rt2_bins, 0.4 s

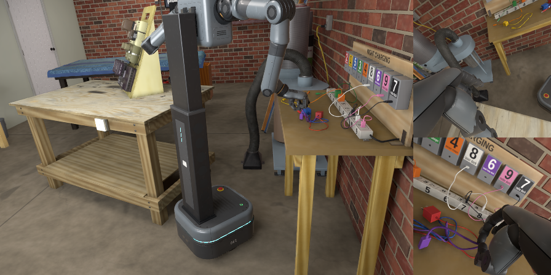R 276 -469 955, 31 -9 -95, 61 -74 27, 0, tips 18 36 107, 24 50 110, 6 45 63, -14 43 56. L 181 521 1201, -21 -4 -98, -92 34 18, 71, tips 17 13 122, 29 -104 124, 6 -44 75, -13 -40 67. Base. Camera -853 -1404 1438, 48 79 -39, 84 -54 -8

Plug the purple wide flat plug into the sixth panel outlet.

0 112 123 110 113 118 130 255 128 128 128 128 128 128 128 128 128 128 128 128 128 128 128 128 128 128 68 128 128 128 128 128 128 128 128 128 128 128 128 128 128 128
